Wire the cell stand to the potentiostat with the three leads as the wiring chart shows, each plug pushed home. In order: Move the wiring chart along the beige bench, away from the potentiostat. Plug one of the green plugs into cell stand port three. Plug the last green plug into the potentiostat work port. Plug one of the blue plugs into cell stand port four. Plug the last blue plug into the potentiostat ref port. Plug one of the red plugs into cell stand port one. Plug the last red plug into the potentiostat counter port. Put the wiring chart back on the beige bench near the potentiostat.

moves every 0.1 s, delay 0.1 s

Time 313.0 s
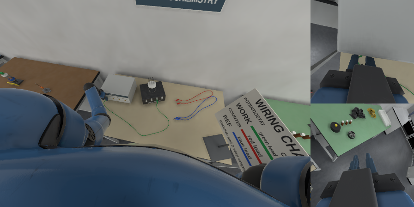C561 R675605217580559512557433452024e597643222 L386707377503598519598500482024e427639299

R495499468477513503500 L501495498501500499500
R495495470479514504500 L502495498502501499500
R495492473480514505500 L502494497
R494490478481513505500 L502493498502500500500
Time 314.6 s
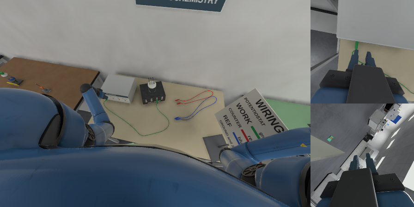C561 R644590220538534414572431504024e595643256 L392695373506595530598500480024e433645289

L501499499
hold
hold
hold
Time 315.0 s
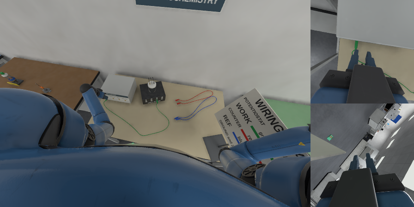C561 R644590220537534414572431504024e594643256 L391695373506595530598500480024e433645290

R500500502
R500500501
hold
hold
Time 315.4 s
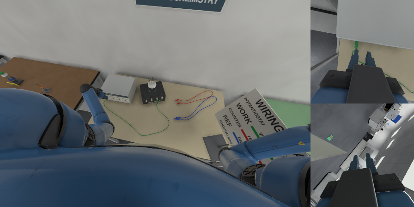C561 R644590221537534414572431504024e595643256 L392695373506595530598500480024e433645289

R486501520492497506500 L502496499502500500500
R472502541485493511500 L505492498503501500500
R468505549483488511500 L505492498503501499500
R469510549483484510500 L505492498502501499500
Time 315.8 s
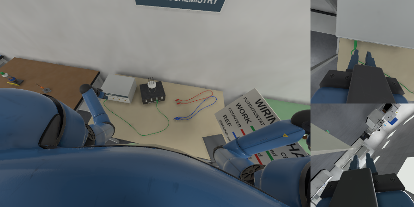C561 R638591230539528412577438515024e586646259 L392693373506594533598501480024e433646288

R474518548485480509500 L506492496502501499500
R479525547487476510500 L508490496503501499500
R483532545490472510500 L508489496504500499500
R486538544493470511500 L508490496504500500500
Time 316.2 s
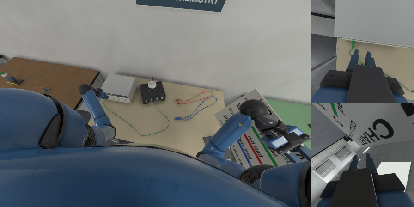C561 R626598251562515423574457552024e567651251 L396690371508593536598500478024e436647284

R487542544495469512500 L508490496503501500500
R487546544496469514500 L508491496503501499500
R486549542497470515500 L508491497503501499500
R484550540497471516500 L508491497503501499500
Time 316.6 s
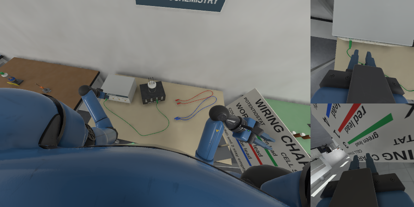C561 R619619273589524462544476587024e558652230 L399685369509591542597501478024e439649280

R482550538497474518500 L509491496503501499500
R480551537497476519500 L509491496503501499500
R476551536497479519500 L509491497503501499500
R473550535497481520500 L508491497503501499500
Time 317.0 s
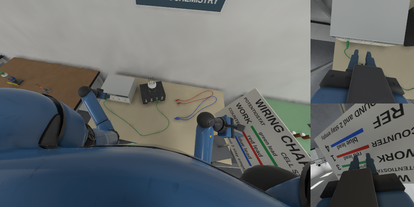C561 R610641290588546494512489599024e559652223 L403681368511588546597501476024e441650277

R470549535496483521500 L508491497503501499500
R468548533496485522500 L508491496503501499500
R466546532495486523500 L509491496503501499500
R465545532495487523500 L509491497504500499500
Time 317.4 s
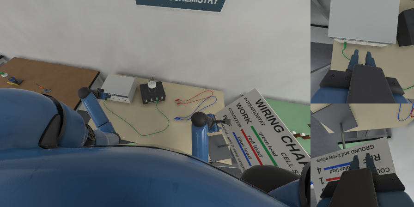C561 R597662304570571509491496599024e560652226 L407677366512586550597501475024e443651274

R463544531494488524500 L509491496504500499500
R461543531493488524500 L510491496503501499500
R459541531493488525500 L510491496503501499500
R458539530493489525500 L510491496503501498500
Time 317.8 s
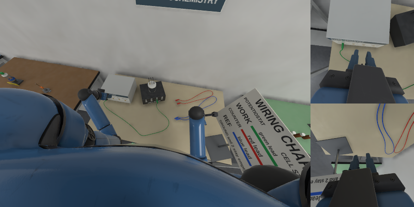C561 R582679316544589511475500597024e559653234 L411673365513583554597501474024e445652271

R458538529492489525500 L510490496504501498500
R458537528491489525500 L511490495504501499500
R460536525491491524500 L513489494504501499500
R464534521491492521500 L514487494505501498500
